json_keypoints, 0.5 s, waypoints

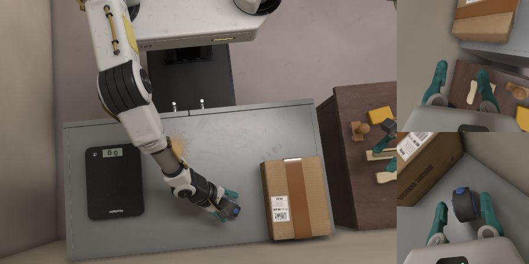R 584 64 61, 39 59 -71, 83 -55 -1, 60. L 499 459 211, 61 -42 -67, -74 0 -67, 55. Camera 546 -12 1129, -17 1 -99, 10 100 0
{"right": {"points": [537.6, -6.9, 146.0, 550.6, 85.9, 61.1, 617.2, 41.5, 60.5]}, "left": {"points": [426.1, 509.6, 291.8, 471.0, 458.8, 185.9, 526.8, 458.9, 236.2]}}

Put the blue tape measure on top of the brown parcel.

{"right": {"points": [540.8, -0.2, 119.7, 561.0, 88.3, 34.7, 615.1, 52.0, 34.8]}, "left": {"points": [425.7, 509.5, 292.0, 470.8, 458.8, 186.1, 526.5, 458.8, 236.4]}}
